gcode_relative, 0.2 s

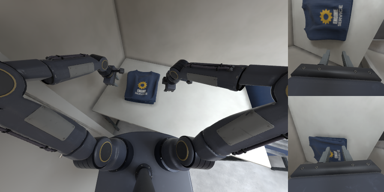R 439 -147 1081, 32 5 -95, -94 12 -31, 39. L 481 188 1081, 30 -12 -95, -94 12 -31, 39. Base. Head 0 57. Camera 42 0 1588, 54 0 -84, 0 -100 0

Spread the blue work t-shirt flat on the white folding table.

T1 G91 G1 X6.0 Y-3.8 Z-1.5 A-1.0 B-0.5 C2.0 S41.6
T2 G91 G1 X9.0 Y-5.8 Z-1.7 A1.0 B-0.9 C-2.5 S39.1
